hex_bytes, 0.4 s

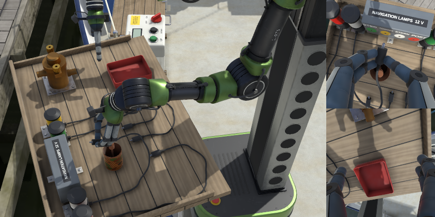R -241 1103 1297, -5 100 -6, -17 5 98, 126, tips 0 -75 146, 12 74 147, -12 74 147. L -189 1088 841, -38 88 -27, -49 6 87, 9, tips 0 13 144, 12 -13 147, -12 -13 146. Base. Camera 1241, 0 75 66, 100 0 0

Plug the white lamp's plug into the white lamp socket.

80080080080080080000080080080080080080080080080088D95596980E4B881BFFF800800800800800800800800800800800800
